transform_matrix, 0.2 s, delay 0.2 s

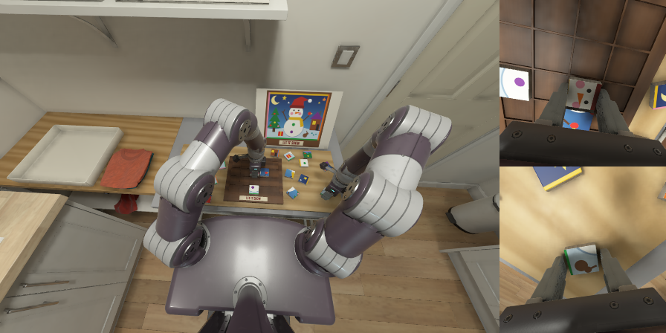R 327 -351 34, 0 0 -100, 79 -61 0, 53. L 421 -3 40, 0 0 -100, 100 -1 0, 44. Base. Camera 10 1 771, 51 3 -86, 5 -100 0
right matrix: 0.614 0.789 -0.003 0.327 0.789 -0.614 0.000 -0.351 -0.001 -0.003 -1.000 0.034; gripper: 0.053
left matrix: 0.006 1.000 0.003 0.421 1.000 -0.006 0.003 -0.003 0.003 0.003 -1.000 0.040; gripper: 0.044
base: 0.000 0.000 0.000

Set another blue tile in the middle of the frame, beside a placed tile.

right matrix: 0.614 0.789 -0.002 0.326 0.789 -0.614 0.000 -0.350 -0.001 -0.002 -1.000 0.031
left matrix: 0.006 1.000 0.002 0.421 1.000 -0.006 0.012 -0.003 0.012 0.002 -1.000 0.040; gripper: 0.036
